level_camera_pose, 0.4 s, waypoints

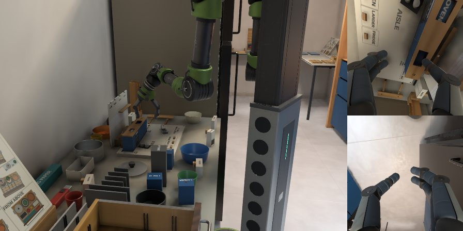R 578 490 1837, 0 100 0, -98 0 18, 23, tips 0 -21 146, 12 20 147, -12 20 147. L -139 501 1482, -1 100 1, -100 -1 -3, 73, tips 0 46 146, 12 -45 147, -12 -44 147. Base. Camera 640, 0 32 95, 100 0 0
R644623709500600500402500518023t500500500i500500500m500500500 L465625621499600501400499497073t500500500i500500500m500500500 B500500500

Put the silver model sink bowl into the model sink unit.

R644623709500600500402500518024 L474627627500600500401500484059t500492500i500508500m500508500
